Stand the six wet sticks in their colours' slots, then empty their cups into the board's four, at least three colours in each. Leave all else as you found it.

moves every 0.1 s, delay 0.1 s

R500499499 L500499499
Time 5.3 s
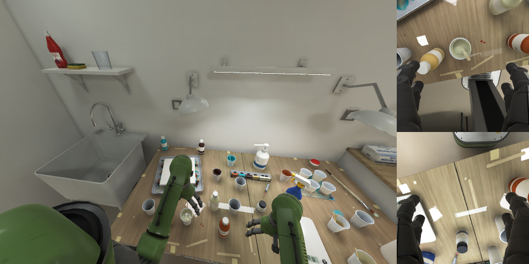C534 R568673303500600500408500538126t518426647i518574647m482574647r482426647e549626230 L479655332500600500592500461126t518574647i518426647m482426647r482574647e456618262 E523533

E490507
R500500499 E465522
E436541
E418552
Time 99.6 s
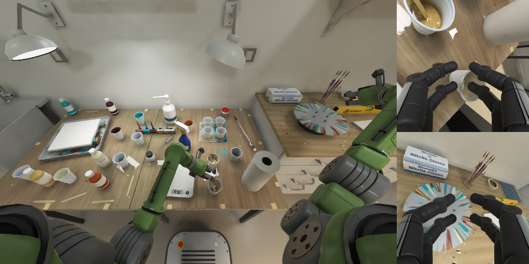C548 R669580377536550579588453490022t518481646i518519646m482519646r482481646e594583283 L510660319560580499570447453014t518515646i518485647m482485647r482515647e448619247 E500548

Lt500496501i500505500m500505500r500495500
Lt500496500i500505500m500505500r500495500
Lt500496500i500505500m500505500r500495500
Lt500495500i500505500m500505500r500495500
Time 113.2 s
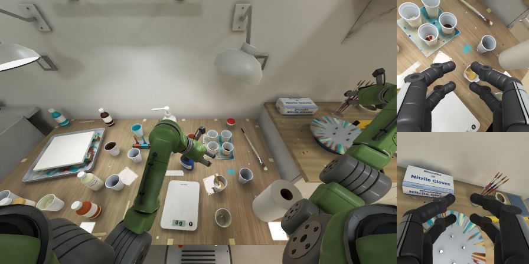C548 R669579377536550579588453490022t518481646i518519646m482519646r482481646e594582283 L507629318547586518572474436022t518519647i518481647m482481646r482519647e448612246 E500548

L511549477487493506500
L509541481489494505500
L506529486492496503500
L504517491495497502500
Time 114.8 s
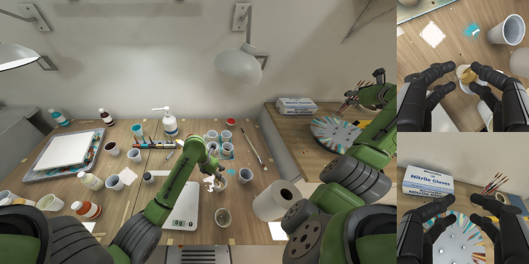C548 R669579377536550579588453490022t518481646i518519646m482519646r482481646e594582283 L517657323539592505581469450022t518519647i518481647m482481646r482519647e454616255 E500548

L502508501
L500503499
hold
L499499499
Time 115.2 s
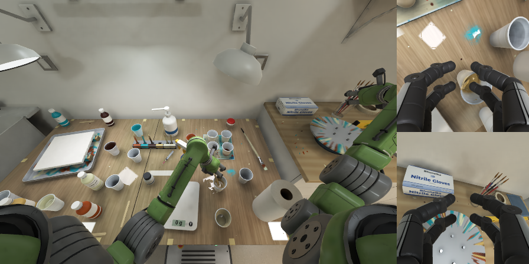C548 R669579377536550579588453490022t518481646i518519646m482519646r482481646e594582283 L518659323539592505581469450022t518519647i518481647m482481646r482519647e454617255 E500548

hold
hold
L499499499500500501500t500495500i500506500m500505500r500495500
hold
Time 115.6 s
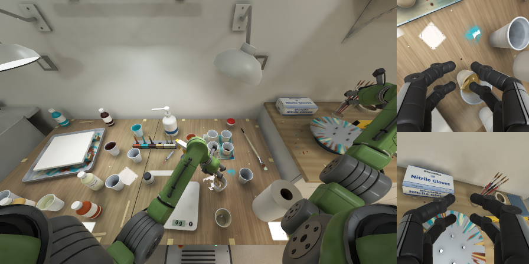C548 R669579377536550579588453490022t518481646i518519646m482519646r482481646e594582283 L518659323539592506581469450022t518519647i518481647m482481646r482519647e454617255 E500548

Lt500495500r500495500
L499499499t500495500i500506500m500505500r500495500
Lt500495500i500506500m500505500r500495500
Lt500495500i500506500m500505500r500495500
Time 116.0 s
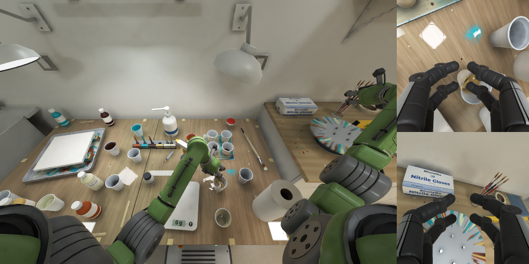C548 R669579377536550579588453490022t518481646i518519646m482519646r482481646e594582283 L518659323538592505581470450008t518512647i518488647m482487647r482513647e454617255 E500548

Lt500495500i500506500m500505500r500495500
Lt500495500i500505500m500505500r500495500
Lt500496500m500505500r500495500
Lt500498499i500504498m500503499r500497499
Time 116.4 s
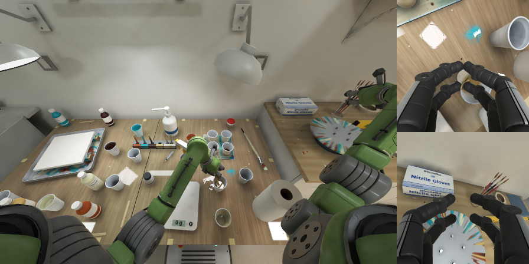C548 R669579377536550579588453490022t518481646i518519646m482519646r482481646e594582283 L518659323538592505581470450000t518507647i518493648m482492647r482508647e454617255 E500548

Lt500497498i500507496m500505497r500495497
Lr500495497
Li500506497
Li500505498
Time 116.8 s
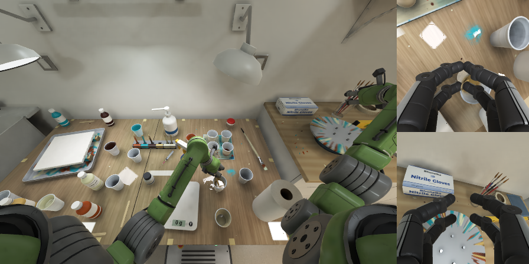C548 R669579377536550579588453490022t518481646i518519646m482519646r482481646e594582283 L518659323538592505581470450000t518507647i518494646m482492646r482508647e454617255 E500548

hold
L499494499
L499484499
L499475499
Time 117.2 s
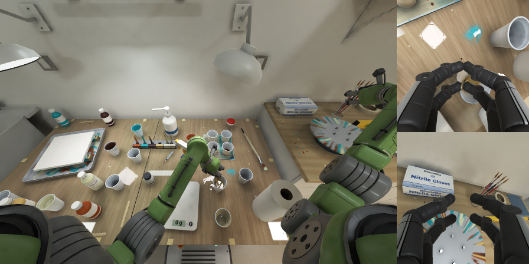C548 R669579377536550579588453490022t518481646i518519646m482519646r482481646e594582283 L518656323538592506581470450000t518507647i518494647m482493646r482507647e454616255 E500548

L499470499
L499464498500499500500
L499457498
L499453499
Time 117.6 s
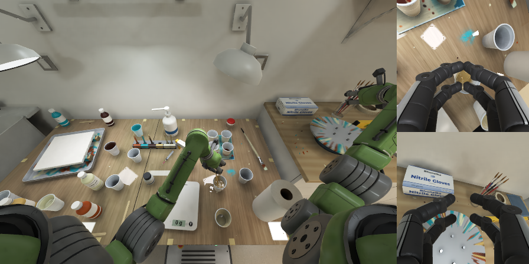C548 R669579377536550579588453490022t518481646i518519646m482519646r482481646e594582283 L518643323538592506581469450000t518507647i518494647m482493646r482507647e455609257 E500548

L499453500500501500500t500498499i500504498
L497458508501502500500
L494466521502504500500
L490476532502506500500t500498498
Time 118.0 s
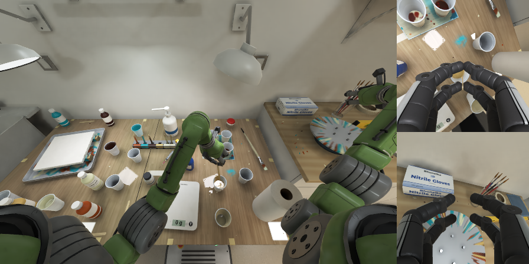C548 R669579377536550579588453490022t518481646i518519646m482519646r482481646e594582283 L516623328538592507580470447000t518507647i518494646m482493646r482507647e459603265 E500548

L488484539502507500500
L486490542503508500500
L483493543504508500500
L480495543504508500500
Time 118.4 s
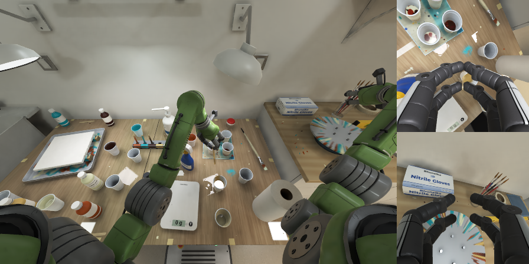C548 R669579377536550579588453490022t518481646i518519646m482519646r482481646e594582282 L511618345539592505573472438000t518507646i518495646m482493646r482507647e460596278 E500548

Re501498501 L478496542504509499500e497494536
L475497541504508499500
L473499539504507500500
L469499538505508500500
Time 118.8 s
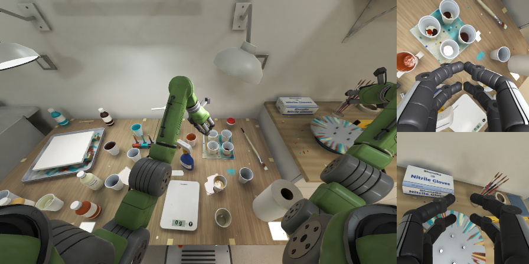C548 R669578376536550579588453490022t518481646i518519646m482519646r482481646e594581282 L502616361540592504566474429000t518507646i518495646m482493646r482507647e458590293 E500548

L463500539505510500500
L458500537505510500500
L457501532505509500500
L454501528505509500500
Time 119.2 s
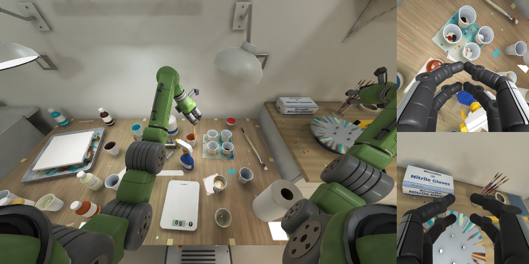C548 R669578376536550579588453490022t518481646i518519646m482519646r482481646e594581282 L484616379541591503553479418000t518507646i518495646m482493646r482507647e451585305 E500548

L448500524505510500500
L444500519506511500500
L444500512505511500500
L445500505505511500500
